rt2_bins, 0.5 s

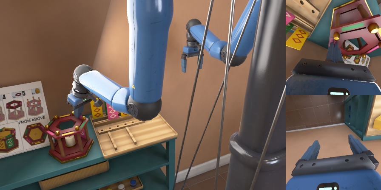R 553 -264 1019, 0 0 -100, 0 100 0, 94. L 495 380 952, 38 20 -91, -46 89 0, 2. Base. Camera -410 458 1450, 82 -36 -44, -42 -91 -5

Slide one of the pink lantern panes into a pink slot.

0 128 128 128 128 128 128 0 128 128 128 128 127 128 218 128 128 128
